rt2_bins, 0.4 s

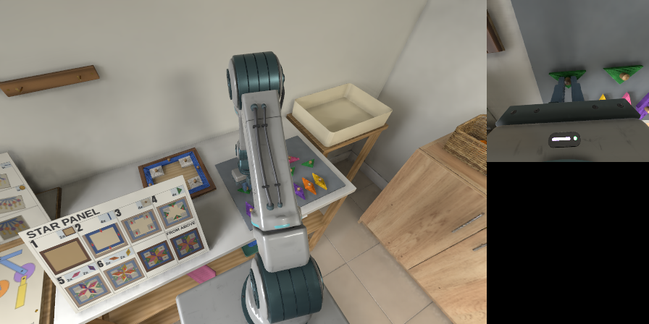R 473 -126 33, 0 -1 -100, 2 -100 1, 11. Base. Camera -6 117 798, 60 -28 -75, -43 -90 0

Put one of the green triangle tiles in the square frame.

0 144 143 156 128 128 128 255 128 128 128
